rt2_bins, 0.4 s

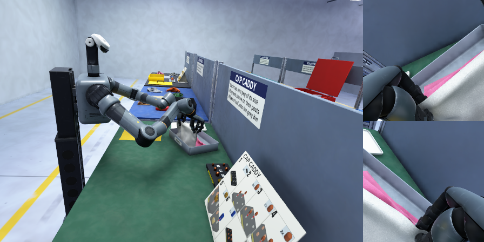R 657 -142 138, 0 0 -100, 99 13 0, 0, tips 16 35 122, 24 48 124, 6 54 121, -14 43 57. L 624 43 123, -1 0 -100, -99 -13 1, 0, tips 17 -36 124, 24 -50 125, 6 -48 125, -14 -42 56. Base. Camera 74 -1335 665, 35 88 -33, 93 -35 6

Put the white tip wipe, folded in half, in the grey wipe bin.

0 146 130 116 129 127 131 255 128 128 128 128 128 128 128 128 128 128 128 128 147 130 117 127 126 131 255 128 128 128 128 128 128 128 128 128 128 128 128 128 128 128
